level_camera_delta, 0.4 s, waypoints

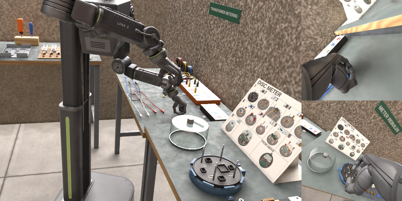R 102 380 994, 0 100 0, 100 0 1, 12, tips 14 22 91, 14 57 92, 5 37 62, -8 34 55, -18 33 50. L 224 731 1479, -3 99 -13, -98 0 22, 0, tips 15 -32 89, 17 -43 91, 5 -37 58, -8 -34 52, -17 -33 47. Base. Camera 731, 3 40 91, 100 -8 0

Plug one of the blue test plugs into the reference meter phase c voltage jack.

R500500500500500500499t500499500i501500500m500500500r500500500l500500500 L478502479500474500501t500499499i499502499m500500498r500499497l500499498 B500500500
